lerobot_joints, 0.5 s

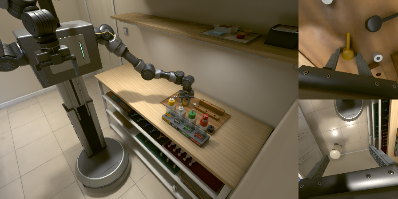R joints 153 13 -121 124 -42 43 -158, 373 -103 510, 0 0 -100, 0 100 0, 110. L joints 30 30 36 45 -33 -85 -57, 486 646 26, 0 0 -100, 70 72 0, 45. Torso joints 930. Base. Camera 1028 -198 819, -60 51 -61, 66 75 -2
{"right_j1.pos": 152.7, "right_j2.pos": 13.3, "right_j3.pos": -121.4, "right_j4.pos": 124.4, "right_j5.pos": -42.4, "right_j6.pos": 42.6, "right_j7.pos": -157.5, "right_grip.pos": 100, "left_j1.pos": 29.9, "left_j2.pos": 29.5, "left_j3.pos": 36.4, "left_j4.pos": 44.6, "left_j5.pos": -32.6, "left_j6.pos": -84.8, "left_j7.pos": -57.3, "left_grip.pos": 40, "t1.pos": 930.2, "forward.pos": 0.0, "left.pos": 0.0, "turn_left.pos": 0.0}

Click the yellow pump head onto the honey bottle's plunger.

{"right_j1.pos": 152.7, "right_j2.pos": 13.3, "right_j3.pos": -121.5, "right_j4.pos": 124.5, "right_j5.pos": -42.4, "right_j6.pos": 42.6, "right_j7.pos": -157.6, "right_grip.pos": 100, "left_j1.pos": 30.0, "left_j2.pos": 29.8, "left_j3.pos": 35.4, "left_j4.pos": 43.9, "left_j5.pos": -32.0, "left_j6.pos": -84.0, "left_j7.pos": -57.3, "left_grip.pos": 19, "t1.pos": 930.2, "forward.pos": 0.1, "left.pos": 0.0, "turn_left.pos": 0.0}
